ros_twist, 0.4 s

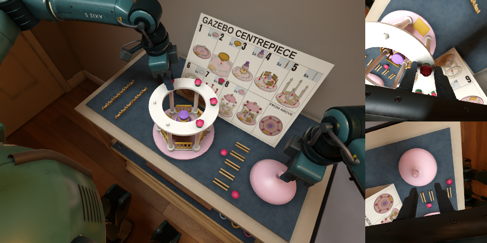R 441 -334 180, 1 -1 -100, -100 0 -1, 34. L 497 63 192, 11 -17 -98, 82 57 0, 34. Base. Camera 168 -213 647, 43 30 -85, 57 -82 0

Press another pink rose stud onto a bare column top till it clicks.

right_twist: {linear: {x: -0.067, y: 0.056, z: -0.104}, angular: {x: 0.00, y: 0.00, z: 0.22}}
right_gripper: {position: 0.034}
left_twist: {linear: {x: -0.022, y: 0.076, z: 0.055}, angular: {x: 0.04, y: 0.03, z: 0.13}}
left_gripper: {position: 0.034}
cmd_vel: {linear: {x: 0.000, y: 0.000}, angular: {z: 0.000}}
